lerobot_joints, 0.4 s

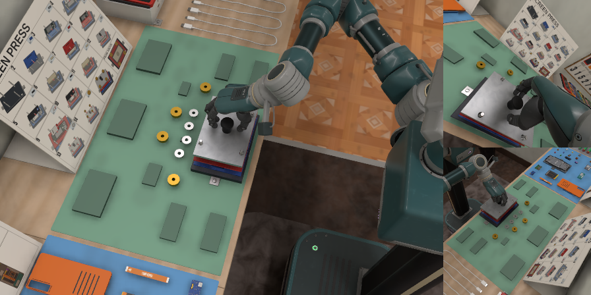R joints 98 51 -87 132 -120 89 -100, 472 -98 91, 5 -3 -100, 100 -1 5, 45, tips 15 18 125, 24 78 126, 6 78 125, -10 41 61, -22 39 56. Torso joints 587. Base. Camera 351 498 1051, 11 -48 -87, -97 -26 2
{"j1.pos": 98.2, "j2.pos": 50.9, "j3.pos": -87.0, "j4.pos": 131.7, "j5.pos": -119.7, "j6.pos": 88.8, "j7.pos": -99.8, "grip.pos": 47, "thumb_x.pos": 14.7, "thumb_y.pos": 18.0, "thumb_z.pos": 124.7, "index_x.pos": 23.7, "index_y.pos": 78.1, "index_z.pos": 125.8, "middle_x.pos": 5.7, "middle_y.pos": 78.3, "middle_z.pos": 125.4, "ring_x.pos": -9.8, "ring_y.pos": 40.5, "ring_z.pos": 61.4, "little_x.pos": -21.8, "little_y.pos": 39.2, "little_z.pos": 55.8, "t1.pos": 587.1, "forward.pos": 0.0, "left.pos": 0.0, "turn_left.pos": 0.0}

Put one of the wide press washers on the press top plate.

{"j1.pos": 99.1, "j2.pos": 50.7, "j3.pos": -86.6, "j4.pos": 131.4, "j5.pos": -118.5, "j6.pos": 89.1, "j7.pos": -100.1, "grip.pos": 44, "thumb_x.pos": 14.8, "thumb_y.pos": 18.0, "thumb_z.pos": 124.3, "index_x.pos": 23.7, "index_y.pos": 75.8, "index_z.pos": 125.7, "middle_x.pos": 6.8, "middle_y.pos": 75.9, "middle_z.pos": 125.4, "ring_x.pos": -9.8, "ring_y.pos": 40.6, "ring_z.pos": 63.7, "little_x.pos": -20.7, "little_y.pos": 39.3, "little_z.pos": 57.7, "t1.pos": 588.2, "forward.pos": 0.0, "left.pos": 0.0, "turn_left.pos": 0.0}
